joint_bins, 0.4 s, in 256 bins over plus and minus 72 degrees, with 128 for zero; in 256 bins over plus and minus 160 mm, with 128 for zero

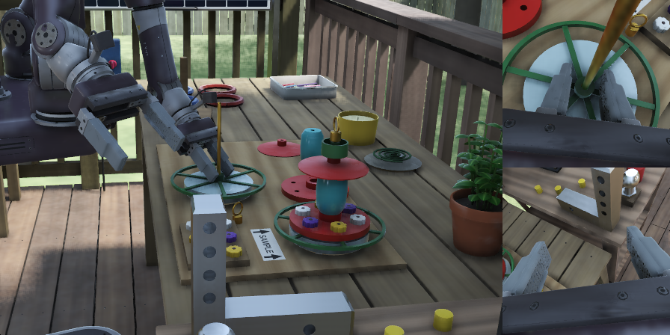R joints 101 -9 32 127 -57 -35 -148, 94 -591 260, 35 -76 -55, -92 -40 -3, 94. L joints -46 38 31 99 153 40 7, 361 -225 63, 28 -72 -63, -93 -36 0, 36. Torso joints 640. Camera -167 -1448 557, 42 84 -34, 90 -43 2

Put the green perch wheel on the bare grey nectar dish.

128 128 128 128 128 128 128 255 130 122 129 134 127 130 127 97 128
